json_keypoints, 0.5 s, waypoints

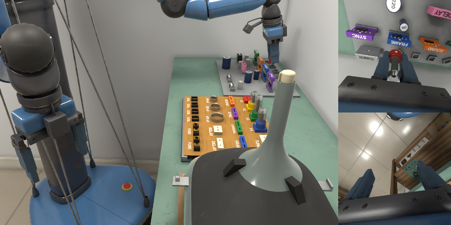R 357 -301 862, 0 0 -100, 14 99 0, 94. L 539 521 848, 17 10 -98, -49 87 0, 26. Base. Camera 782 -547 1221, -48 72 -51, 84 55 -2
{"right": {"points": [357.2, -301.8, 981.6, 348.9, -357.8, 861.4, 365.4, -245.0, 861.8]}, "left": {"points": [518.2, 508.9, 965.8, 527.9, 541.1, 848.4, 550.3, 501.3, 848.2]}, "base": [0.0, 0.0, 0.000]}

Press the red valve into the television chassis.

{"right": {"points": [357.2, -301.8, 981.6, 349.0, -357.7, 861.4, 365.4, -244.9, 861.9]}, "left": {"points": [517.1, 318.7, 959.9, 532.9, 339.4, 842.4, 542.9, 322.1, 842.4]}, "base": [0.1, 0.0, 0.000]}
